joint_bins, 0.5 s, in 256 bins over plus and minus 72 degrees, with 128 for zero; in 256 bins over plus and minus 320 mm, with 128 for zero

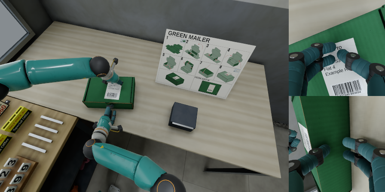R joints 92 2 -95 77 13 -68 -78, 511 231 49, 80 33 -50, -46 -19 -87, 19, tips 0 -19 146, 12 17 147, -12 17 146. L joints 98 59 -92 79 -101 65 -41, 641 290 105, 34 15 -93, 6 -99 -14, 1, tips 0 9 143, 12 -9 144, -12 -10 144. Torso joints 463. Base. Camera 354 -39 706, 42 22 -88, 48 -88 1

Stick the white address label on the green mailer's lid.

128 128 128 128 128 128 128 39 128 128 127 128 128 128 128 128 128 127 130 127 137 124 128 136 21 128 129 129 128 127 128 128 127 128 128 128 128 128
